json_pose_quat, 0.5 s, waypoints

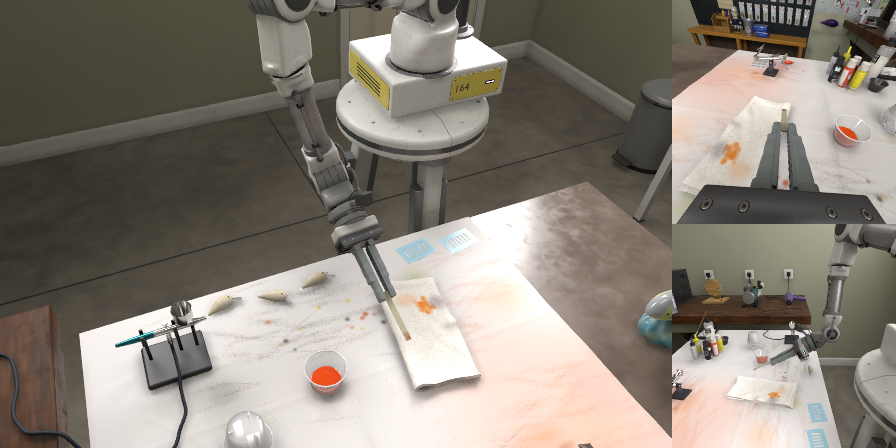R 395 -257 95, 88 7 -47, 8 -100 0, 9. Camera 967 -589 844, -69 29 -67, 39 92 0
{"arm": {"position": [0.395, -0.257, 0.095], "rotation": [0.021, -0.856, -0.037, -0.515], "gripper": 0.009}}

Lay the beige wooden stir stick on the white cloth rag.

{"arm": {"position": [0.388, -0.194, 0.058], "rotation": [0.032, -0.809, -0.047, -0.585], "gripper": 0.000}}
